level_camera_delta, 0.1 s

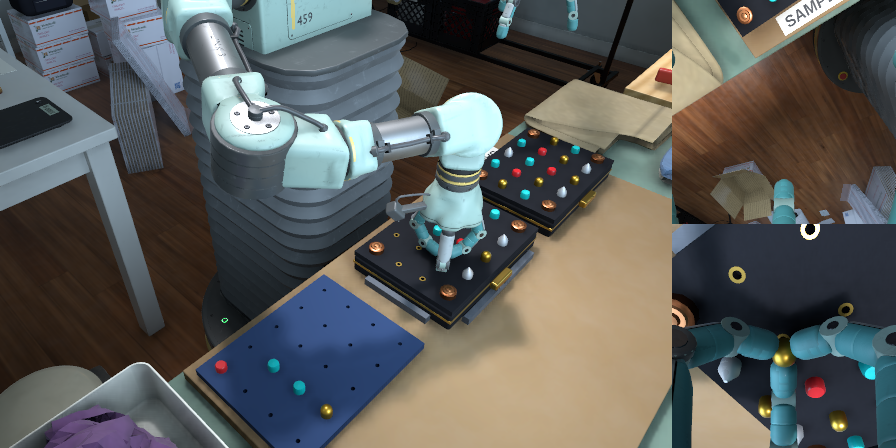R 170 589 617, 0 100 0, 23 0 97, 11, tips 0 -13 132, 12 7 132, -12 7 132. L 354 357 1015, 0 100 0, -70 0 -72, 142, tips 0 82 147, 71 -41 147, -71 -41 147. Base. Camera 661, 0 64 76, 100 -1 0

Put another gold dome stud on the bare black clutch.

R500507500500500500489t500504497i494497496m506496496 L500500500500500500500 B500500500
